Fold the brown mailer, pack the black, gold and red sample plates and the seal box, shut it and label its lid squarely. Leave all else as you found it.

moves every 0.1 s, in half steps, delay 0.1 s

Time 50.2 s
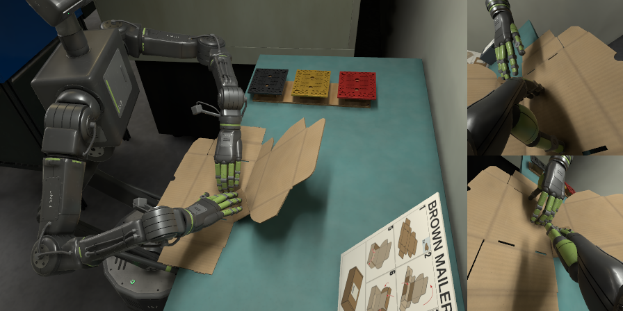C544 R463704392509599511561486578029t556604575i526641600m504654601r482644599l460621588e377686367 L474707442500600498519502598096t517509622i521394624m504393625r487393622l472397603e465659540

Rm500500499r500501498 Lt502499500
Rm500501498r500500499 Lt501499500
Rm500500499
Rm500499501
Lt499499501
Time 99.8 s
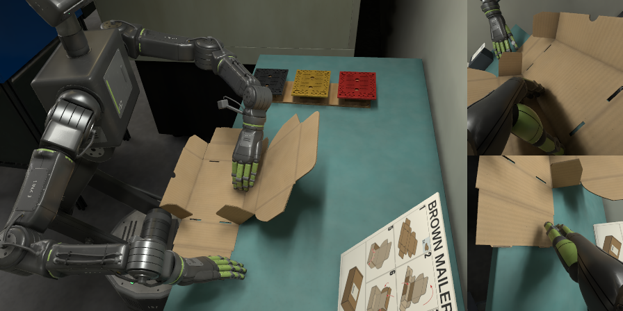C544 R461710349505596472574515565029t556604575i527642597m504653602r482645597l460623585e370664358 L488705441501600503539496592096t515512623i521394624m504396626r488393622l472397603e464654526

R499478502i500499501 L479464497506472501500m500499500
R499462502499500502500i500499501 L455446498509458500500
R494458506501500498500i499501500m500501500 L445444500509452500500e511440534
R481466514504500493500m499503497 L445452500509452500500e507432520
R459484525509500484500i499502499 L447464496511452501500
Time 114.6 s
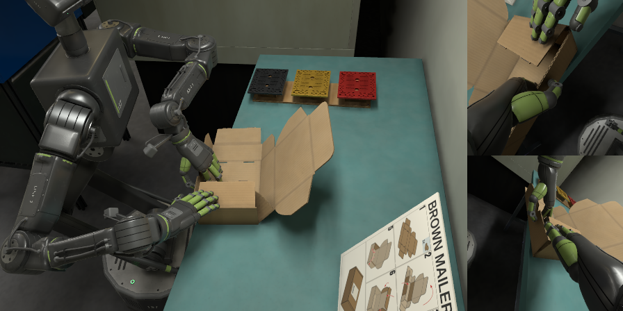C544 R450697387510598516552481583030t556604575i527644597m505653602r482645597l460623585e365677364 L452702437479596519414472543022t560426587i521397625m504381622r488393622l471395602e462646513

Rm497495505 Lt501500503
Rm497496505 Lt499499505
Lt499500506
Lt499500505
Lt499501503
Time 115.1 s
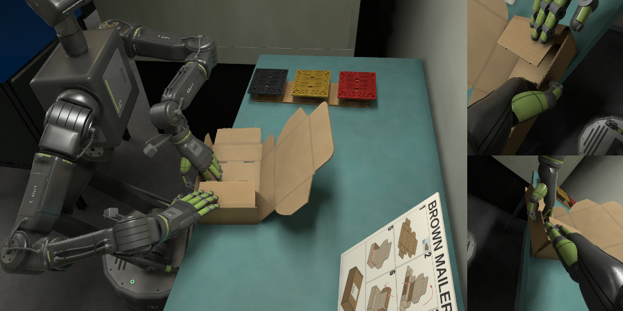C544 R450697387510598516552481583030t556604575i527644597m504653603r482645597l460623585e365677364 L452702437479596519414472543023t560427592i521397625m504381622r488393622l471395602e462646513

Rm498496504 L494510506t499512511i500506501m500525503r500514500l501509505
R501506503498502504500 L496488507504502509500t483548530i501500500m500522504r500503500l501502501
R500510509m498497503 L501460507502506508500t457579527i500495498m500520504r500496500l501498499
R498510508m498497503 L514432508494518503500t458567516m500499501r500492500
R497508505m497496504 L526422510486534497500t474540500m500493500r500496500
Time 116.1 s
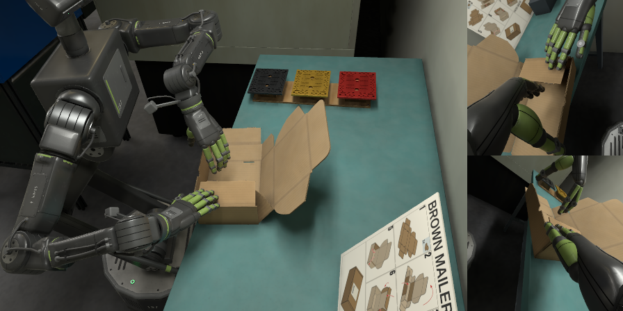C544 R450699388511598516553481583031t556604575i527645596m503654601r482645597l460623585e364678365 L462682437491599510443486581096t515512623i521394624m504394626r487393622l472396602e465633527

Rm500493507 L537498470477550492500
Ri500501499m500494506 L537500470477548492500l500499500
Ri500500499m500495506 L537498470478548490500e502522501
Ri500499500 L533504470480542491500e498520495
L526510473482534492500e498528483
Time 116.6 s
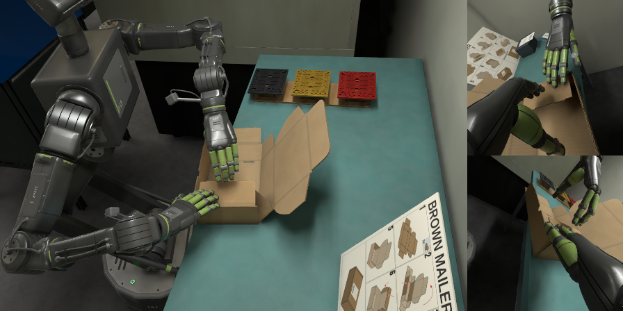C544 R450699388511598516553481583030t556604575i527644596m504654601r482645597l460623585e364678365 L472681427499600493485507599096t515512623i521394624m504394626r487393622l472397603e466640530

Rm499493508 L515522476489522494500e495532479
L504530480495510497500
L497538480498504499500
L498536483
L499522490
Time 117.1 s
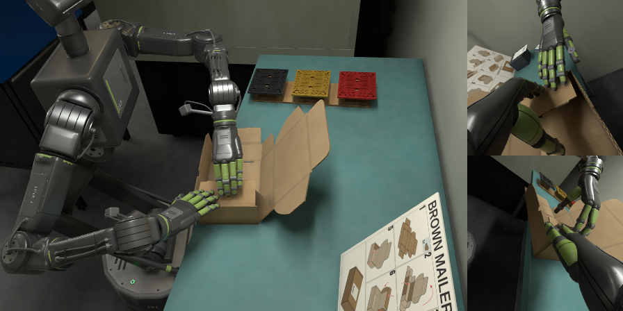C544 R450699388511598516553481583030t556604575i527643596m504654601r482645597l460623585e364678365 L475689420500599486500514599096t515512623i521394624m504394626r487393622l472397603e465648526

Rm500493508 L498512499
Lm500499500
hold
Rm501494506
hold
hold
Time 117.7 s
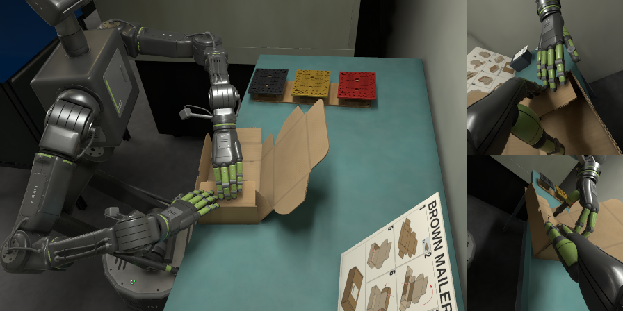C544 R450699388511598516553481582030t556604575i527643596m504654602r482645598l460623585e364678365 L475690419501599484500516599096t515512623i521394624m504393625r487393622l472397603e465650525

Rm500493507
hold
Lm501500501
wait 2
Lm500501502
Rm501493508
hold
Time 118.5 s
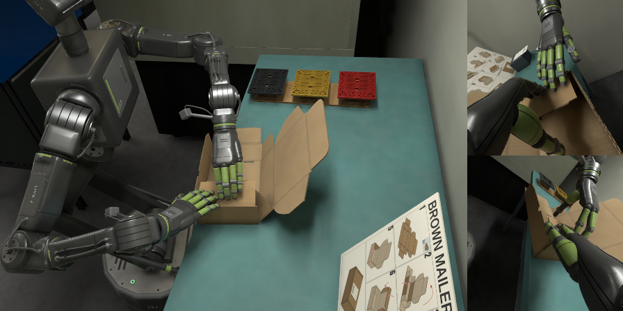C544 R450699388511598516553481582030t556604575i527643596m504653602r482645598l460623585e364678365 L475690419501599484500516599096t515512623i521394624m504393625r487393622l472397603e465650525

hold
hold
Rm501493507
hold
Lm501500500
hold
hold
hold
hold
hold
Rm500493507 Lm500501501
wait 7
Rm501493508
hold
hold
hold
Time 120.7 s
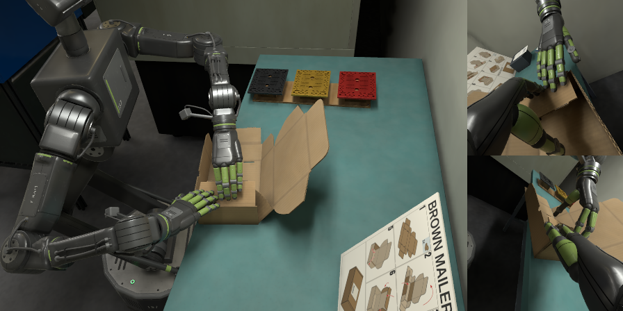C544 R450698388511598516553481582030t556604575i527643596m504654602r482645598l460623585e364678365 L475690419501599484500516599096t515512623i521394624m504394625r487393622l472397603e465650525

L500508504
R500504504m500493507 L501508507 B500499500
R502504508 L501508510 B499497500
R505506512 L504508514m500502501 B498494500
R506506515 L504508518 B498492500
R505506519 L506508522 B497491499
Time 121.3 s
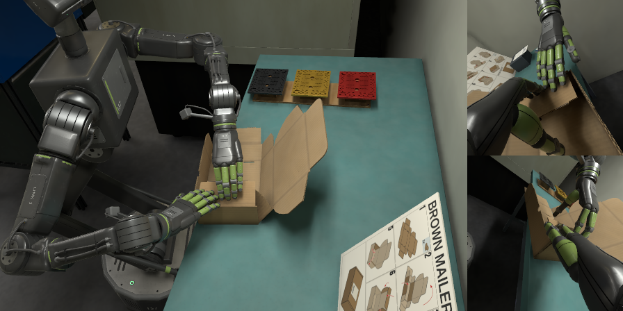C544 R450698389511598516553481582029t556604575i527643596m505653603r482645598l460623585e364678363 L475690419501599484500516599096t515512623i521394624m504393625r487393622l472397603e465650525

R508504523 L509508525 B497490499
R509504525 L509508530m499502501 B496488499
R510504528e510484490 L510508531 B496487499
R510504528m500494506 L510508531 B495486499
R510506531 L511508534506498501500m499503501 B495485499
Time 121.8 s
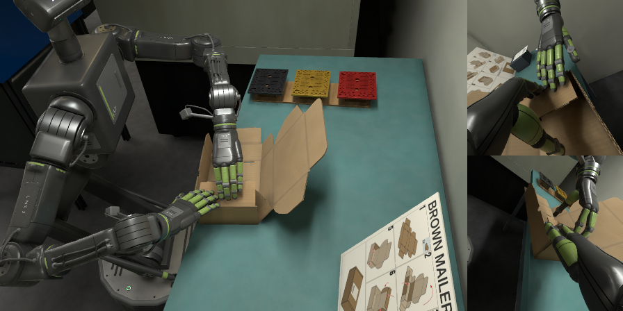C544 R450698389511598516553481582029t556604575i527643596m505653603r483645598l460623585e364676356 L475690419501599484500516599096t515512623i521394624m504393625r487393622l472397603e463651524

R512504532 L512508536 B495485499
R510504531498498504500m500494506 L512508536 B496485499
R512504532 L512508536 B496485499
R510504531 L513508535e501496523 B495486499
R510504528 L512508532e501496519 B495487499
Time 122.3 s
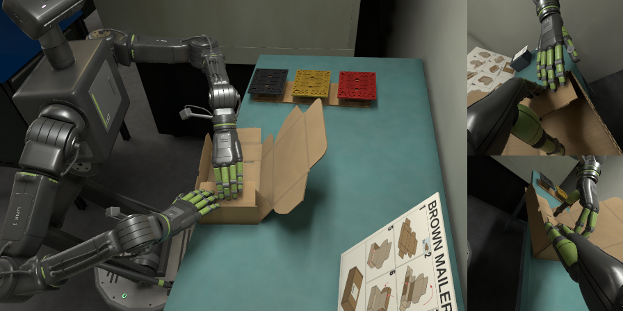C544 R450699388510598516553481583029t556604575i527643596m505653602r483645598l460623585e365674346 L475690419501599484500516599096t515512623i521394624m504394625r487393622l472397603e461651524

R508504527m499494507 L510508531e500496521 B496488499
R509504525 L510508528504498502500 B497489499
R509504521m500494507 L507508524 B497490499
R506504517e512482491 L506508522 B497491499
R504504514 L505508516 B498494500
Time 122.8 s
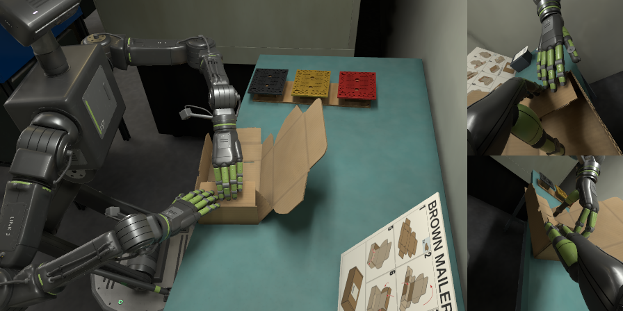C544 R450699388510598516553481582030t556604575i527643596m504653602r482645598l460623585e366671338 L475690419500599483500517599096t515512623i521394624m504394625r487393622l472397603e459651523

R501504510496500503500m500495506 L503508511 B499496500
Rm500495506 L503508511
Rm500496505
Lm499502500
Rm500495505
Rm500495505 L501508503
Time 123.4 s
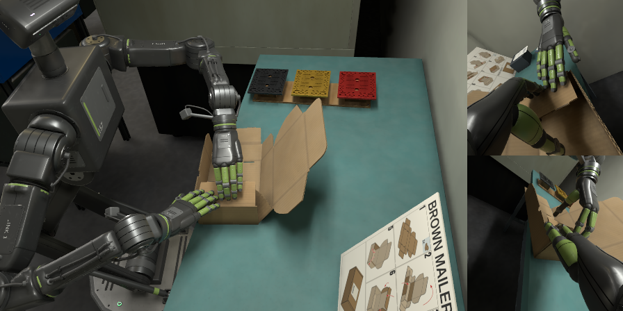C544 R450699388510598516553481582030t556604575i527643596m504653603r482645598l460623585e366670335 L475690419500599484500516599096t515512623i521394624m504393625r487393622l472397603e458652523

Rm500495504
Rm500496504
Rm500495505
Rm500495505 Lm499503502
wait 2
R500498500500500500500m500494506 L499500502500500500500
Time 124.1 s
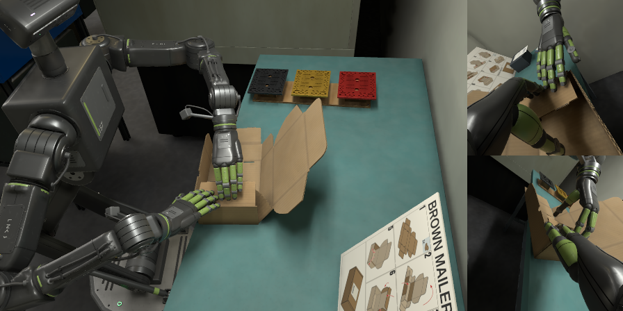C544 R450699389510598516553481582029t556604575i527643596m504653602r482645598l460623585e366670335 L475690419500599484500516599096t515512623i521394624m504393625r487393622l472397603e458652523

hold
R497502501m500494506 L501502503
R494504499496500503500 L499508506506498501500
R493506496 L496510507509498500500
hold
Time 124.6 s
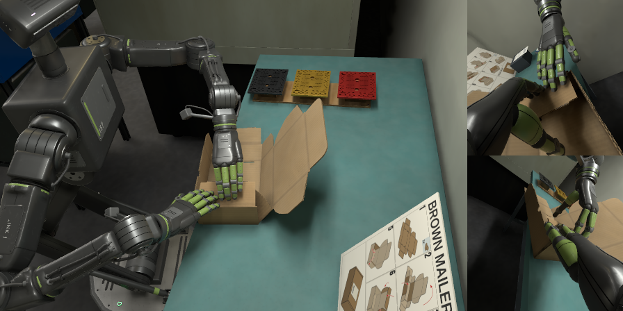C544 R450699388511598516553481582029t556604575i527643596m504652602r482645598l460623585e365670335 L475690419500599483500517599096t515512623i521394624m504392625r487393622l472397603e458652523

R498504499496500503500m501494506
Lm500505501
Rm501494507
Rm501494507 Lm500506501
hold
Rm501494507 Lm501506502
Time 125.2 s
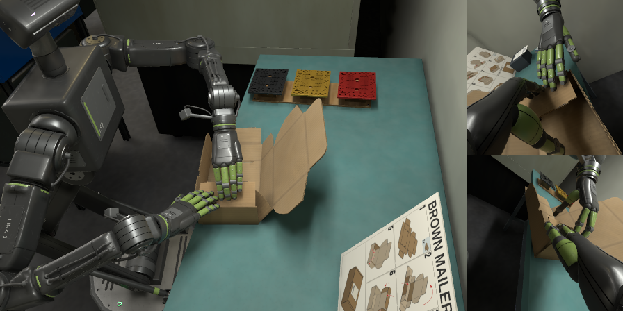C544 R450699388511598516553481582030t556604575i527643596m504654601r482645598l460623585e365670335 L475690419501599484500516599096t515512623i521394624m503392625r487393622l472397603e458651523

hold
Rm501494507 Lm501506502
hold
Rm501495506
Rm501494506 Lm500506502
hold
Rm501493507 Lm500506501
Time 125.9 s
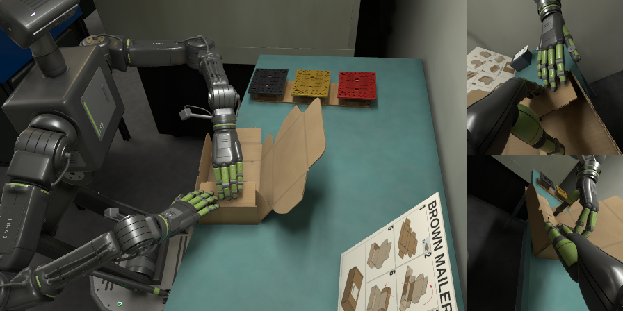C544 R450699388511598515553481582030t556604575i527643596m504654602r482645598l460623585e365670335 L475690419501599484499516599096t515512623i521394624m504393625r487393622l472397603e458651523

Rm501494506
Lm501507501
hold
Rm501494507
hold
Rm501493507
Lm500507502
Rm501493507
hold
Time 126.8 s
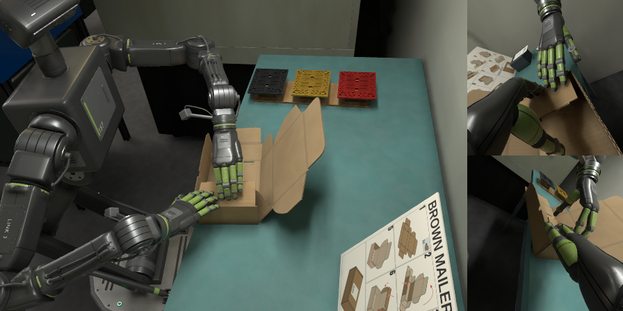C544 R450699388510598515553481582030t556604575i527643596m505654601r482645598l460623585e365670335 L475690419501599484499516599096t515512623i521394624m504393625r487393622l472397603e458651523

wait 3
Rm500493508
hold
hold
Lm501507502
hold
R496494477
R494480440499502502500
R516484426503508499500 L498510504
R550504438506516497500m500499500
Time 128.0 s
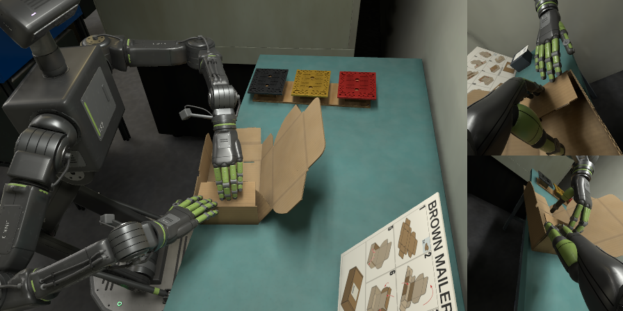C544 R450696380511598516554481582027t556604575i527643596m505648608r482645598l460623585e363671336 L475690419501599484499516599096t515512623i521394624m504394625r487393622l472397603e458651523

R578522454507520495500m500505495
R589530467508518493500m500506493
R594534479510512490500
R596536491512506486500 L497510505
R598538501515500485500 Lm500506501
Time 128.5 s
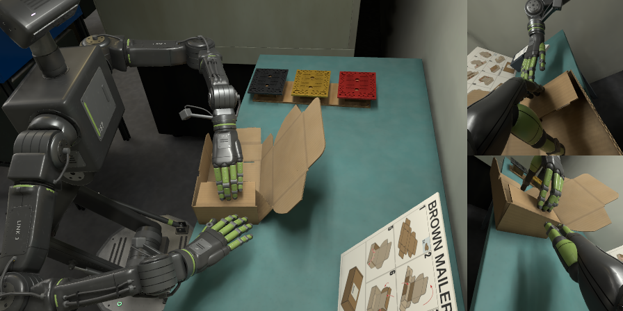C544 R472704370519595523563470571029t556604575i527643596m505652602r482645597l460623585e374672336 L475690419501599484499516599096t515512623i521394624m505394626r487393622l472397603e458651523

R597538506516498484500
R593536514515494485500
R583532523512488486500
R569522536511480488500
R553512550509472491500 Lm499505502
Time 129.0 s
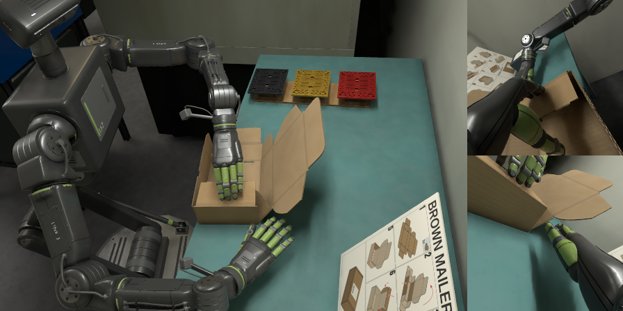C544 R497714373528588538554453570029t556604575i527643596m505653602r482645598l460623585e398687348 L475690419501599484499516599096t515512623i521394624m505394625r487393622l472397603e458651523

R541506554507466495500
R533504552507464495500
R510500540505466496500
R479496521501468498500
R461496508500476500500i500501500 Lm499506501
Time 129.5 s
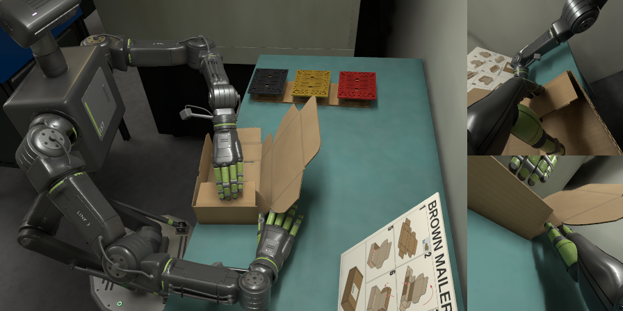C544 R504715386518584552528445579029t555604575i526643596m505653602r482645597l460623585e421685361 L475690419501599484500516599096t515512623i521394624m504393626r487393622l472397603e458651523

R456496505500488500500
R465496506t506499498i501499501
R482496504t508498498i501499501 Lm497505501
R494496503499498497500t509498498
R496496503 Lm496504501
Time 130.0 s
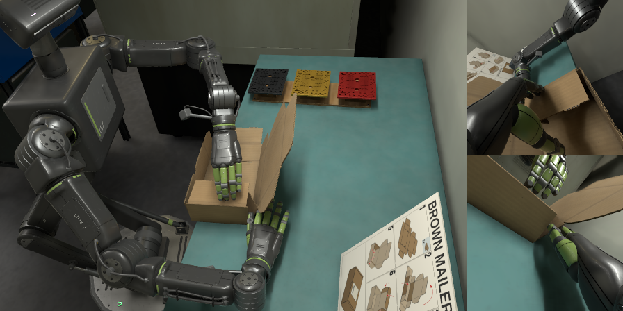C544 R497715386513584553522445581027t549606575i526643597m505653602r482645597l460623585e418686360 L474690419500599484500516599096t515512623i521394624m506395625r487393622l472397603e458651523

Rt511497498i501500500 Lm496504501
Rt512497498i501500500
Rt513496498 Lm496503502
hold
Rt512496499
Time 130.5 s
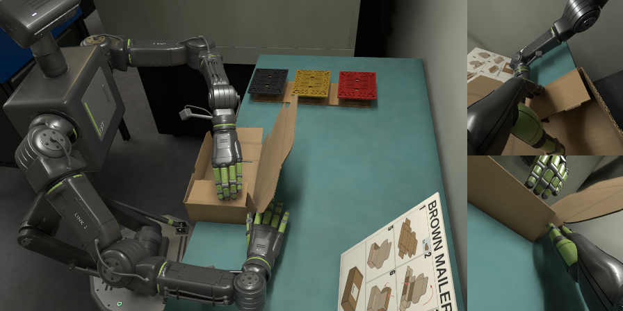C544 R497715386513584553522445581028t552605574i527643597m505653602r482645597l460623585e418686360 L475690419500599484500516599096t515512623i521394624m504394625r487393622l472397603e458651523

Rt513496499
hold
Rt514495498i499500500
Lm497504501
Rt511496499
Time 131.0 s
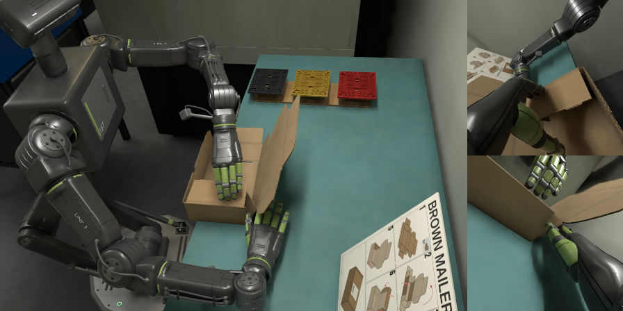C544 R497715386513584553522445581029t555604574i527643597m505653602r482645597l460623585e418686360 L475690419500599484500516599096t515512623i521394624m503393626r487393622l472397603e458651523

hold
hold
Rt511496499
Lm498505501
Rt511495499
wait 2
Rt510496499
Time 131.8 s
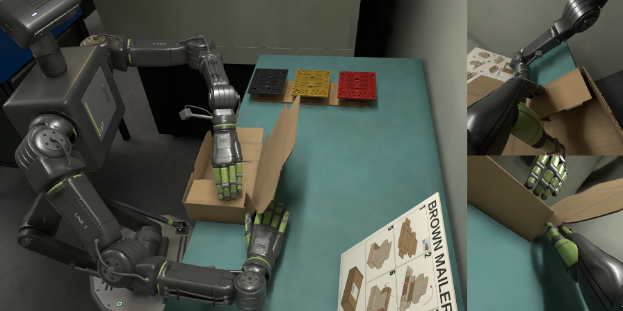C544 R497715386513584553522445581030t555603574i526643597m505653602r482645597l460623585e418686360 L475690419500599484500516599096t515512623i521394624m504393625r487393622l472397603e458651523

Rt511496499
hold
Lm498506501
Rt510497499
Rt508497499
Rt505498500 Lm499506501
Rt507497499 Lm499506502
Rt506498500
Rt505498500
Rt504499500
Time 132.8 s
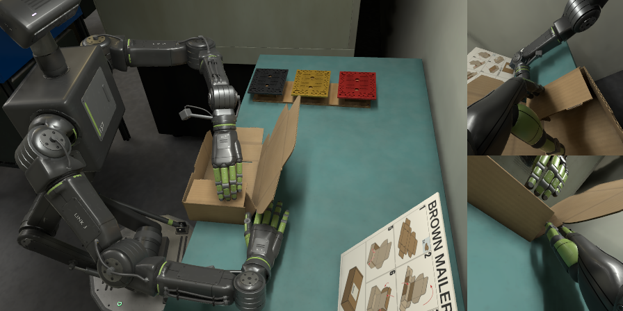C544 R497715386513584553521445581029t555604574i526643597m505653602r482645597l460623585e418686360 L475690419500599484500516599096t515512623i521394624m504393625r487393622l472397603e458651523

Rt502499500
Rt502500500
hold
Rt501500500
hold
Rt502499500
Rt501499500 Lm499506501
Rt500499500
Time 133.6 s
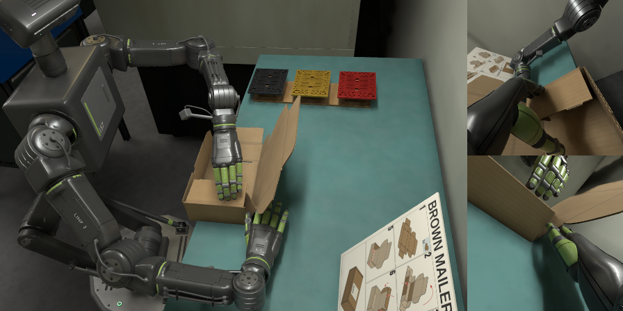C544 R497715386514584553521445581028t553605574i526643597m505653602r482645597l460623585e418686360 L475690419501599484500516599096t515512623i521394624m504393625r487393622l472397603e458651523

Rt501500500
Rt500501500 Lm500506502
Rt502500500
Lm500507502
Rt503499500
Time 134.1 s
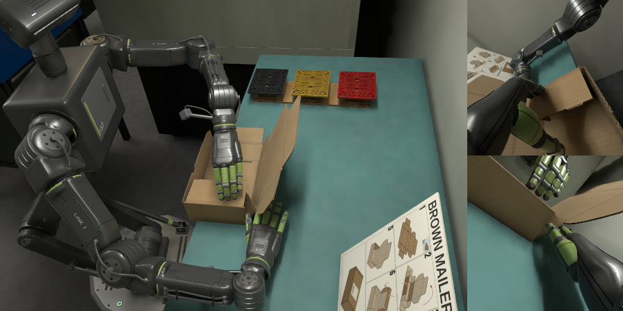C544 R497715386514584553521445581028t553605574i526643597m505653602r482645597l460623585e418686360 L475690419501599484500516599096t515512623i521394624m504393625r487393622l472397603e458651523

hold
Rt504498500 Lm499507502
hold
Rt504498500
Rt503499500
Rt505498500
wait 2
Rt505498500 Lm498507501
Rt506498500
hold
Rt506498500
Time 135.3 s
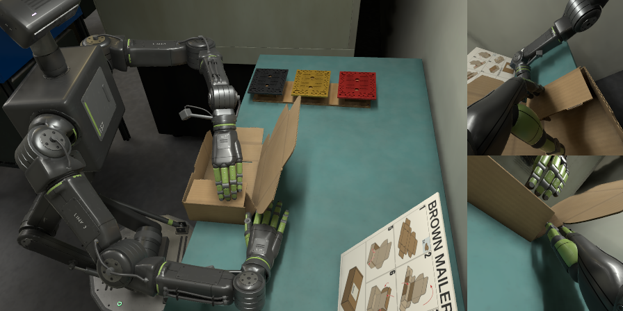C544 R497715386514584553521446581029t554604574i526643597m505653602r482645597l460623585e418686360 L475690419501599484500516599096t515512623i521394624m504393625r487393622l472397603e458651523

Rt505498500
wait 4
Rt504498500
hold
Rt504499500
Rt505498500
Rt503499500
Rt501500500 Lm499507501
Rt501500500
Rt499500500
Rt498501500 Lm499507502
R499498502500500500500
Rt501500500 Lm500507502
Rt503499500
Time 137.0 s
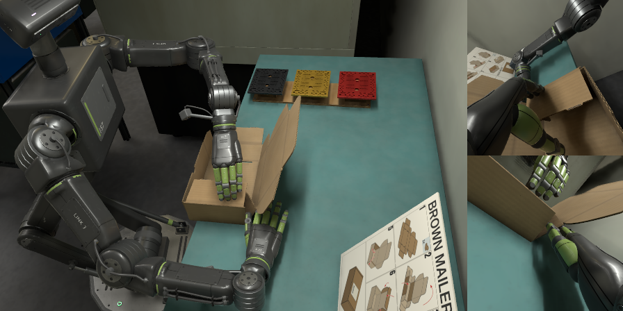C544 R497715386514584553521445581028t552605574i526643597m505653602r482645597l460623585e418686360 L475690419501599484500516599096t515512623i521394624m504394625r487393622l472397603e458651523

hold
Rt501500500
Rt501500500
Rt502499500
hold
Rt503499500 Lm499507502
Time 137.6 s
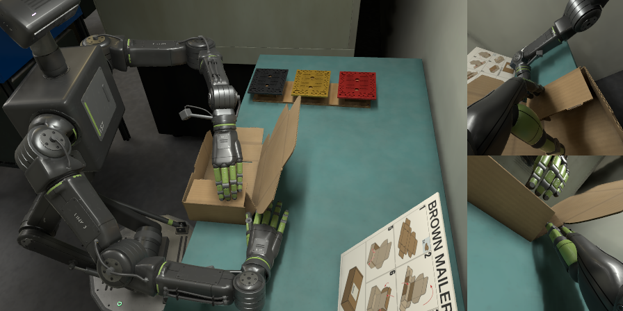C544 R497715386513584553521445581028t554605574i526643597m505653602r482645597l460623585e418686360 L475690419501599484500516599096t515512623i521394624m504394625r487393622l472397603e458651523

hold
Rt503499500
Rt504499500
hold
Rt504498500
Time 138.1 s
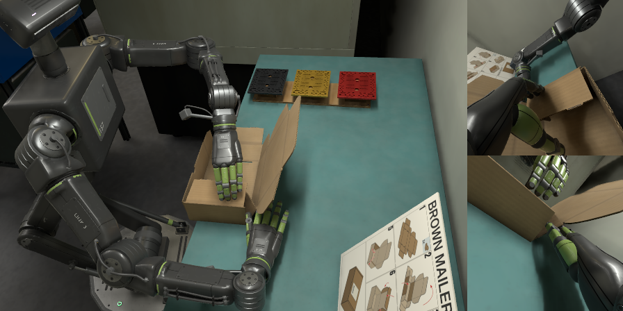C544 R497715386513584553521445581028t554605574i526643597m505653602r482645597l460623585e418686360 L475690419501599484500516599096t515512623i521394624m504394625r487393622l472397603e458651523

Rt506498500
hold
Rt506497500
Rt505498500
hold
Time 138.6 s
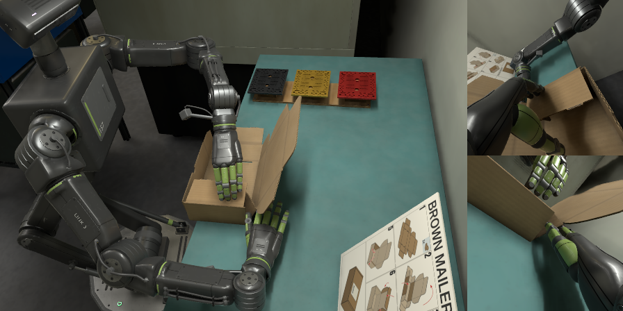C544 R497715386513584553522445581029t555604574i526643597m505653602r482645597l460623585e418686360 L475690419501599484500516599096t515512623i521394624m504394625r487393622l472397603e458651523

Rt504499500 Lm498507501
Rt505498499
hold
hold
hold
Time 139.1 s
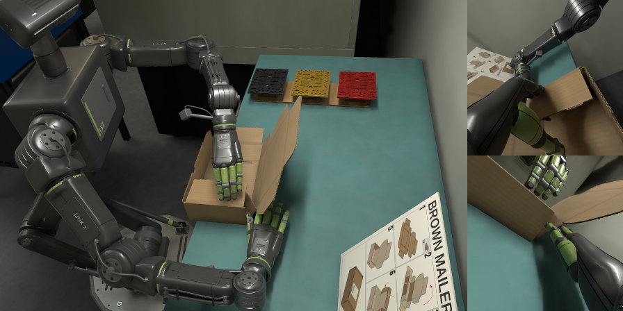C544 R497715386513584553522446581029t554604574i526643597m505653602r482645597l460623585e418686360 L475690419501599484500516599096t515512623i521394624m504393625r487393622l472397603e458651523

hold
Rt505498500
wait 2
Rt508497499
Rt506498499 Lm499507502
Rt505498499
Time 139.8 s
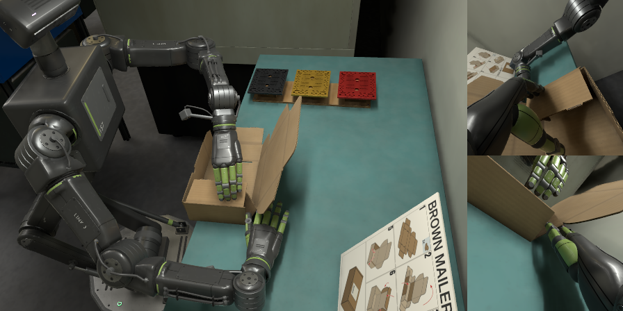C544 R497715386513584553522445581029t555604574i526643597m505653602r482645597l460623585e418686360 L475690419501599484500516599096t515512623i521394624m504394625r487393622l472397603e458651523

Rt507497499
Rt508497499
Rt510496499
Rt510496499 Lm499507502
Rt506498500
Rt505499500
hold
Rt509497500
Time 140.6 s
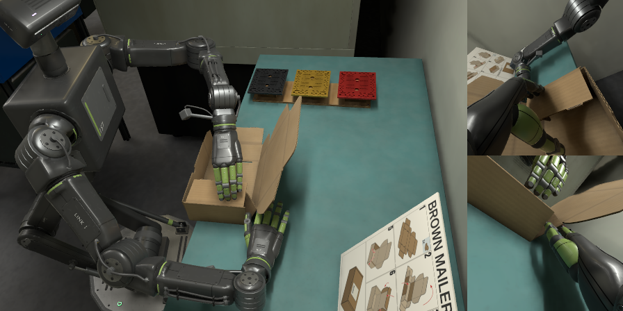C544 R497715386513584553522445581030t556603574i526643597m505653602r482645597l460623585e418686360 L475690419501599484500516599096t515512623i521394624m504394626r487393622l472397603e458651523

Rt507498500
Rt505499500
Rt505498499 Lm499507501
hold
hold
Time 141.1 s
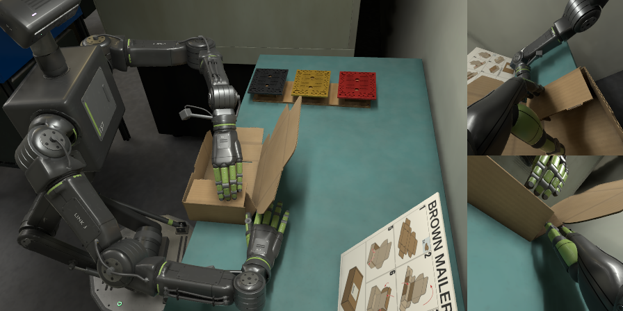C544 R497715386513584553522445581029t555604574i526643597m505653602r482645597l460623585e418686360 L475690419501599484500516599096t515512623i521394624m504394626r487393622l472397603e458651523

Rt505499500
Rt506499500
R498498499
R503498490499494497500t506498499
R499498486499492497500
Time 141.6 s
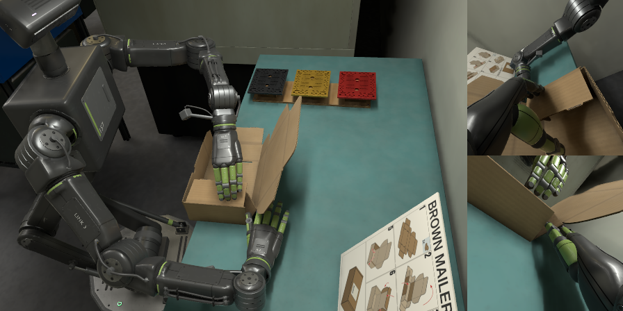C544 R497715386513584553522445581029t555604574i526643597m505653602r482645597l460623585e418686360 L475690419501599484500516599096t515512623i521394624m504394625r487393622l472397603e458651523

R485496494500494500500t499501500
R471498502t498501501
R467498507t496501501i501500500
R469498506 Lm499506502
R482498504i502500500
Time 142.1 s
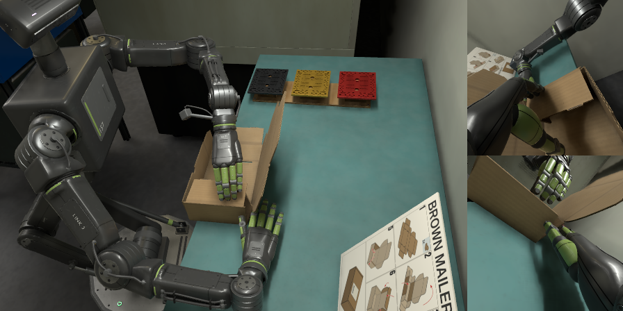C544 R493715385511584553518446582030t557603574i525643597m505653602r482645597l460623585e416686358 L475690419501599484500516599096t515512623i521394624m504394625r487393622l472397603e458651523

Re495496493
Ri502500500
hold
hold
Ri502500500 Lm499506501
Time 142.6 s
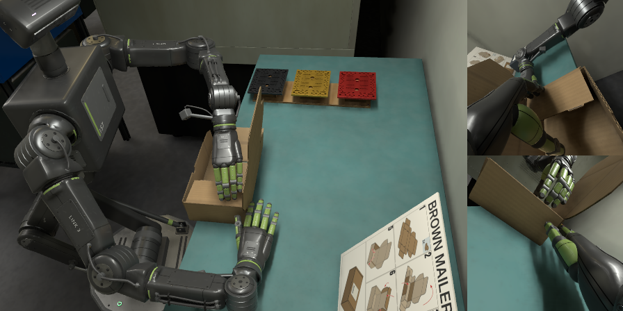C544 R491715385511584553518446582029t556604574i527643597m505653602r482645597l460623585e413687356 L475690419500599484500516599096t515512623i521394624m504394626r487393622l472397603e458651523

hold
hold
Lm499505501
hold
hold
hold
hold
Ri501500500
hold
hold
Ri501499500
hold
hold
Ri500499501
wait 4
Ri501500500
hold
Ri501501500 Lm500505502
hold
Ri501501499
Ri502502498
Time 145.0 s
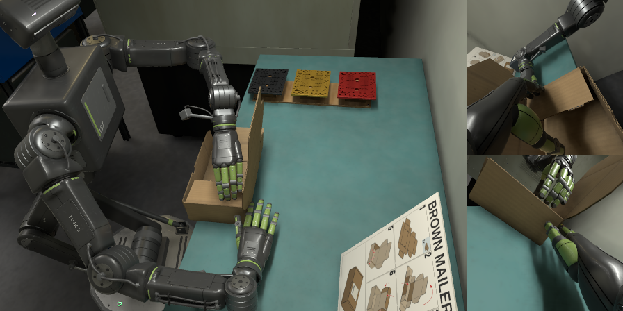C544 R491715385511584553518446582029t556604574i526643598m505653602r482645597l460623585e413687356 L475690419501599484500516599096t515512623i521394624m504393625r487393622l472397603e458651523

Lm499505501
hold
Ri501499501
Ri501498502
hold
Ri501500499
Ri501501498
hold
Ri501501499 Lm498505501
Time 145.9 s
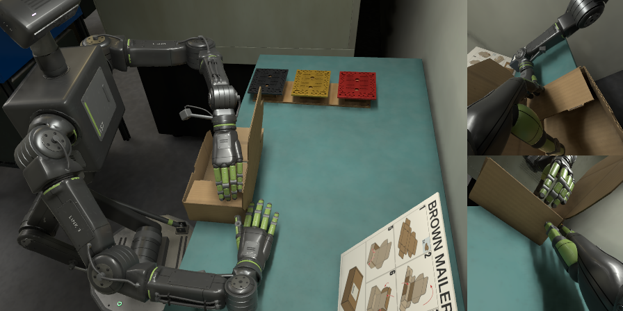C544 R491715385511584553518446582029t556604574i527643597m505653602r482645597l460623585e413687356 L475690419501599484500516599096t515512623i521394624m504393625r487393622l472397603e458651523

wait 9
Ri500501500
hold
Ri500500501
Ri501501499
Ri501500500
Ri501500500 Lm499506502
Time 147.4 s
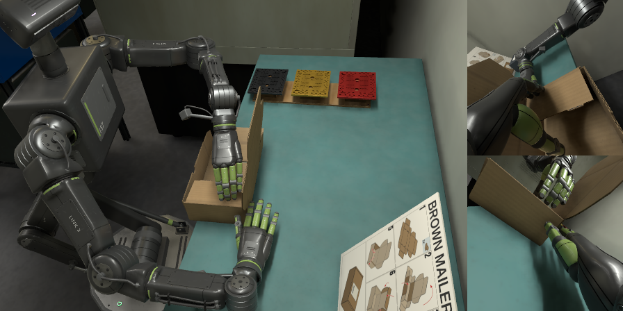C544 R491715385511584553518446582030t556604574i527645596m505653602r482645597l460623585e413687356 L475690419500599484500516599096t515512623i521394624m504394626r487393622l472397603e458651523

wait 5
Ri500499500
Lm500505501
Ri500500498
Ri501500499
Ri501498500
Lm499505501
Ri501500500
